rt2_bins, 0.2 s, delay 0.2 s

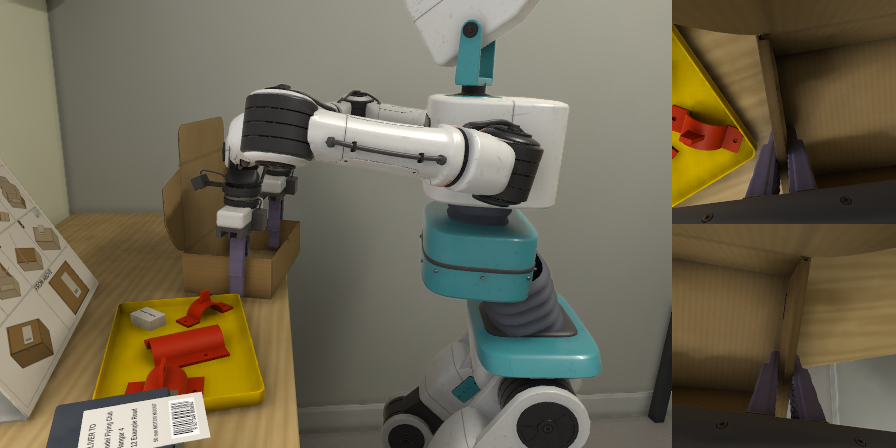R 472 -164 832, 5 -10 -99, 0 -100 10, 13. L 475 97 816, 5 0 -100, 0 -100 0, 9. Base. Camera 180 967 1201, 12 -95 -27, -99 -14 3

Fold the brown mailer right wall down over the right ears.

0 128 129 130 139 128 128 254 128 128 128 128 128 128 243 128 128 128
